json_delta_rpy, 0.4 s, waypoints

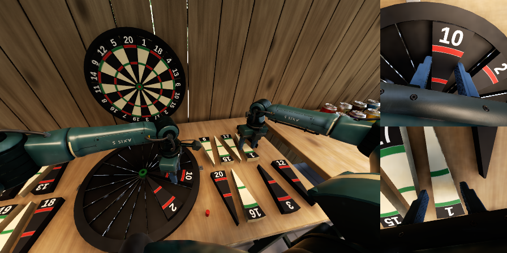R 435 -441 834, 0 0 -100, -16 -99 0, 57. L 394 -76 852, -3 -6 -100, -89 46 0, 42. Base. Camera 112 -30 1274, 76 -28 -58, -34 -94 0

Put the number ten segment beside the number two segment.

{"right": {"position": {"x": 0.0, "y": -0.6, "z": -3.2}, "rotation": {"roll": 0.0, "pitch": -0.1, "yaw": 0.0}, "grip": 0.33}, "left": {"position": {"x": -0.6, "y": -1.2, "z": -9.7}, "rotation": {"roll": 3.4, "pitch": -1.8, "yaw": -0.1}, "grip": 0.51}, "base": {"forward": -0.2, "left": 0.0, "turn_left": 0.0}}
